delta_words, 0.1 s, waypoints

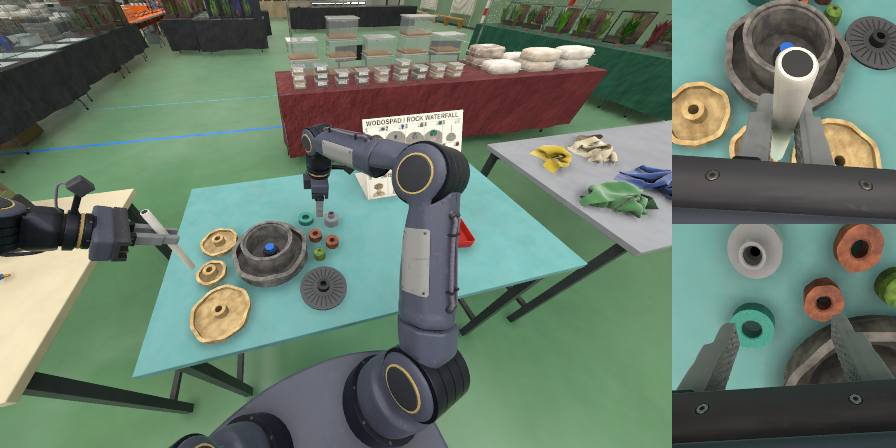R -56 490 541, -6 100 1, 12 2 -99, 70. L -365 381 318, 62 64 45, 59 0 -81, 15. Base. Head -21 47. Camera 607, 0 73 68, 100 0 0

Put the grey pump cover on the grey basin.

R right 31 down 19 away 24 ccw 8 tipright 3 close 1 L right 0 tipaway 0 close 13 B500501500
